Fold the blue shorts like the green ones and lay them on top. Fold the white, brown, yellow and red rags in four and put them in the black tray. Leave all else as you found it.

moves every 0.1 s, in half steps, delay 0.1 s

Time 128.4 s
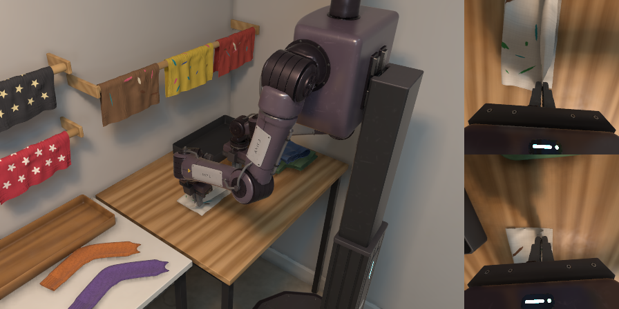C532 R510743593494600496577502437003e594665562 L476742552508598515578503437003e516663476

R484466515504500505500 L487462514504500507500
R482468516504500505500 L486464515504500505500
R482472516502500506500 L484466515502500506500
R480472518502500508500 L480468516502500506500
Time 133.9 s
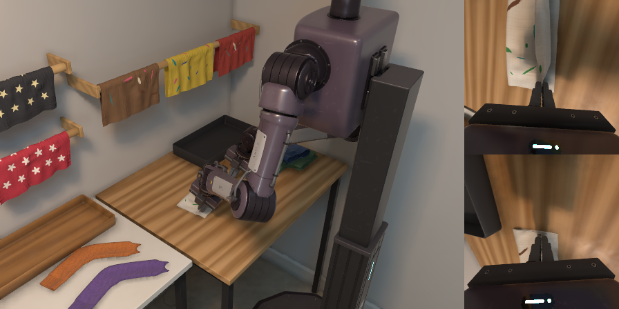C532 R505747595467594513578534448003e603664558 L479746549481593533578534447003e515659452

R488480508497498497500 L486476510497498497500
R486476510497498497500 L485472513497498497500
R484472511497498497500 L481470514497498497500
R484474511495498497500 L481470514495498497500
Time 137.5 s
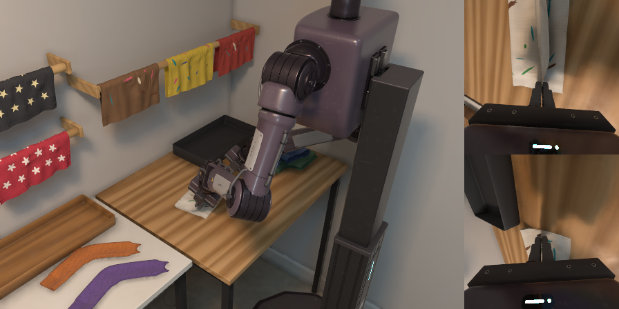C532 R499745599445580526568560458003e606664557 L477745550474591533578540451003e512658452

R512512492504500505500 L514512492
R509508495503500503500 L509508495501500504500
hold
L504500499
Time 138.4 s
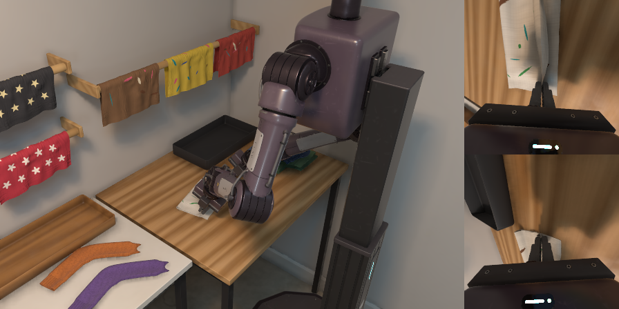C532 R502748597446580525569559458003e608664556 L480748548474591532579539453003e513658451

R503498497484496473500 L504500499492496486500
R505500496484496475500e470504519 L504498499492496486500
R507500496486496473500 L506498498492496486500
R507498496486494473500 L506500498491496484500
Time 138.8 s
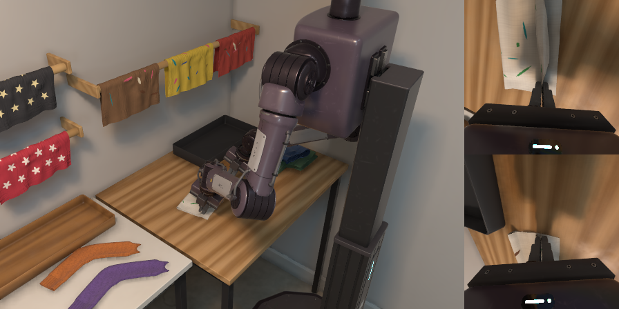C532 R503748597463592513580539454003e603664559 L480748548484595525584527453003e515660455

R507498496486496475512 L506500498492496486511
R507498496491498484500 L507498496495496491500
R511500495496500495520 L511498495499498498519
R515500494 L515498494
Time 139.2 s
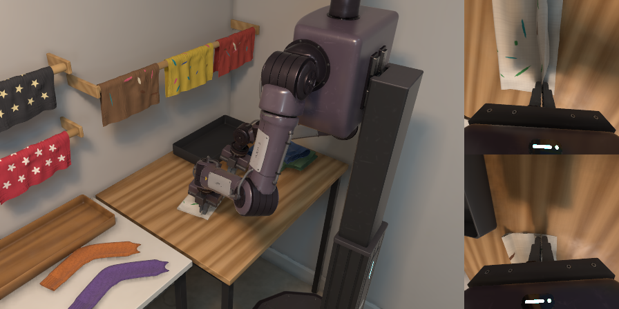C532 R504748596477597505586523454005e596665562 L481748547492598520587517455010e517662460

R515498494500500500518 L515498494500500500513
R511498495 L513498494
R510498497500500500504 L510498497500500500504
R512496497 L509498495
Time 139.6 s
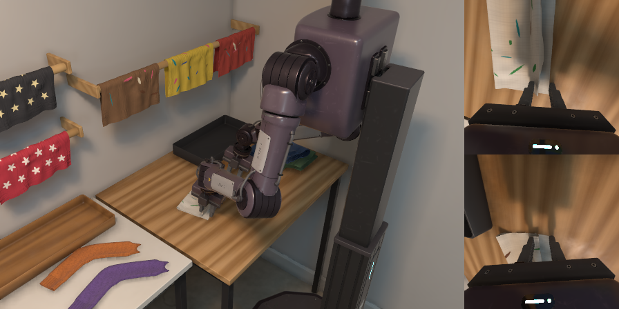C532 R507748594477597504586522454034e598665560 L484748546492598520587517455034e518661458

R511492495 L511494495
R511484495 L513484494
R511474495 L511472495
R507456496 L505454496
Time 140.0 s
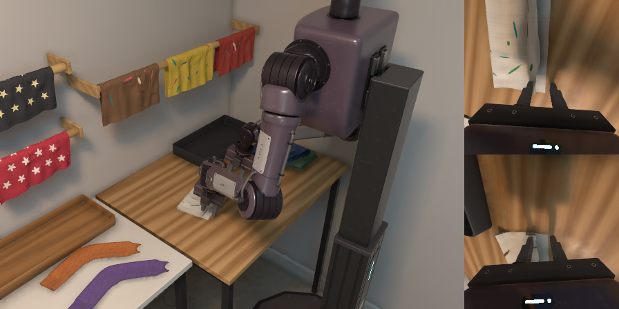C532 R509746594477597504586522454034e601665559 L486746545492598520587517455034e520661456

R502440499 L502440499
R502438499 L500438500
R502446499 L502446499
R502468499 L502468499
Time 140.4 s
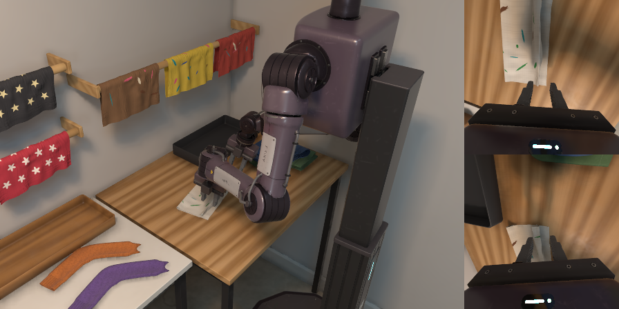C532 R509733593477597504586523454034e605664559 L486733545491598520587517455034e523661455

R502488499
hold
R500500500
hold
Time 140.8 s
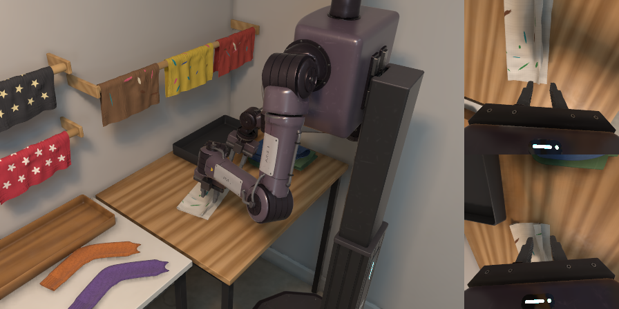C532 R509731593477597504586522454034e605664559 L486731545492598520587517455034e525661455

hold
R491500505498500501497 L492498507499500498500
R478500511497498497500 L479500514499500496495
R463504517494498493500 L463504523499502496500
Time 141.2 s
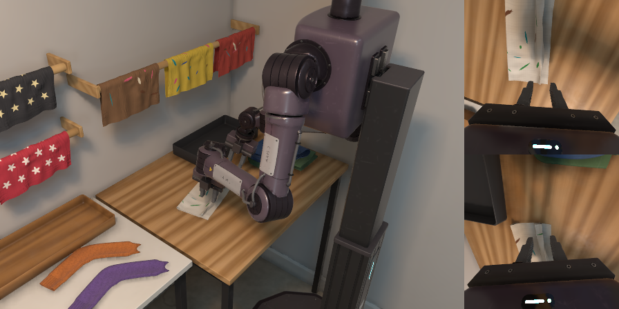C532 R507731594477597503586522454034e604664559 L484731546493598520588516455034e525662457

R454508522494500493500 L453508526498502494492
R451512518494500493494 L452510527498500492500
R458514519493500492493 L457512525498500494492
R461516516491498492500 L462516521496500495500
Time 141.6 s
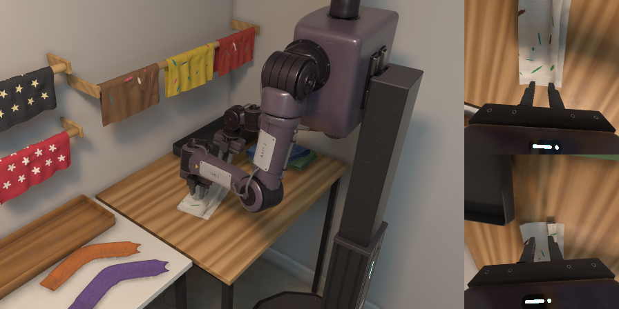C532 R497733598483599498587514454024e590665563 L474733552498598519588511454024e521664469

R462518513492498494500 L466520518496500493500
R464526513494498493500e440484538 L466526518498498492500
R468534511496498493500e442482550 L468534520498498494500
R474538512496498493500e443478546 L473536516496498495500
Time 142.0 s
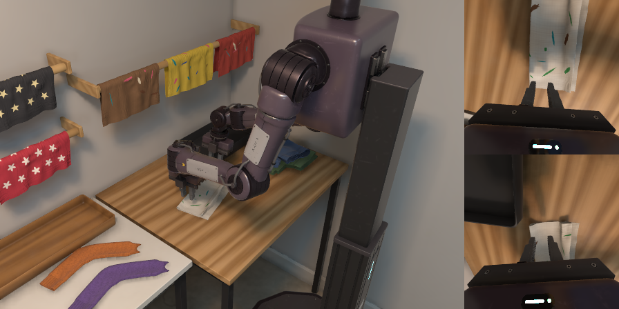C532 R488739602489599493589506454024e576662569 L466739556503599517589505454024e513663479

R478536509494498495500e442474538 L478534511496498495500
R485526504495500497500 L488528508497500497500
R492516502497500497500 L493518504499500498500
R498508501 L498508501
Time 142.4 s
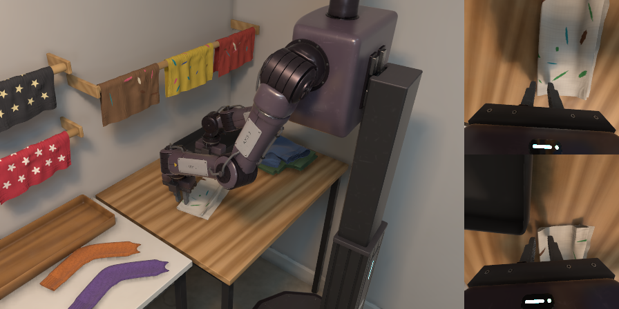C532 R483747604494599489589501455024e566657577 L461747559507599514589500454024e506660486

hold
hold
hold
hold
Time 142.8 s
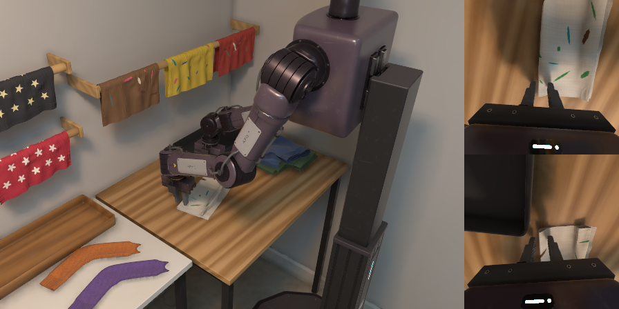C532 R483747604494599489589500455024e563656578 L461747559507599514589500455024e505659487

R502498499
R502500499 L502502499
R505506496 L504510499
R505508496 L505514496
R505506496 L503512497
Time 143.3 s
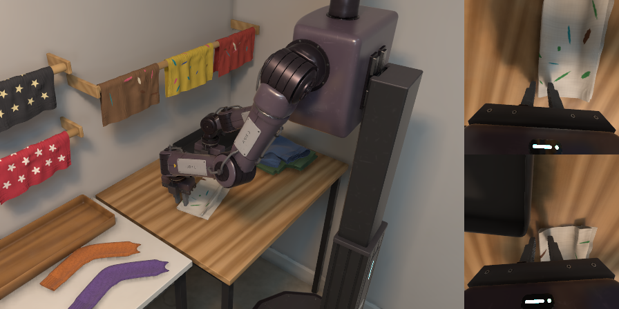C532 R483748603494599489589500455024e563656578 L461749559507599514589500455024e505659487

hold
L504500499
R502500499 L504500499
R502502499
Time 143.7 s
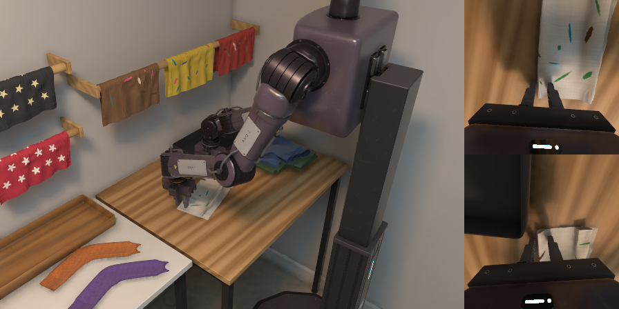C532 R484749603494599489589500455024e563655578 L461750559507599514589500455024e505659487

hold
hold
R504500499500500500496 L504502499500500500497
L506502498
